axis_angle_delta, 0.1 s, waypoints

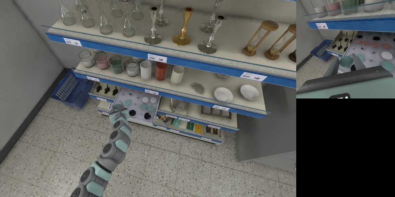R 286 520 636, 15 83 -54, 98 -18 0, 49. Base. Head 60 60. Camera 253 58 1457, 25 43 -87, 87 -50 0

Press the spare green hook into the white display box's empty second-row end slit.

position: 3.1 7.4 -3.0; rotation: 0.93 -0.19 0.30 5.0; gripper: 3.9
base: 0.0 0.0 0.0
head: 0.6 0.1
